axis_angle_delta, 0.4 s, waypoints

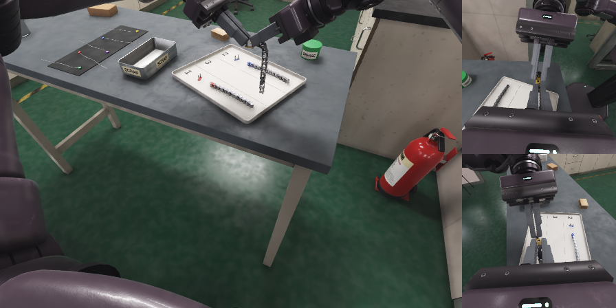R 614 191 983, 14 78 -61, 98 -17 0, 9. L 615 227 976, -8 -83 -56, -100 9 0, 3. Camera 127 34 1208, 59 27 -76, 41 -91 0

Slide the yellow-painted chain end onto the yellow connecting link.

right position: -0.1 0.0 -0.7; rotation: -0.99 0.11 0.07 0.1; gripper: 0.0
left position: 0.0 0.0 0.1; rotation: -0.65 -0.45 -0.61 0.1; gripper: 0.0
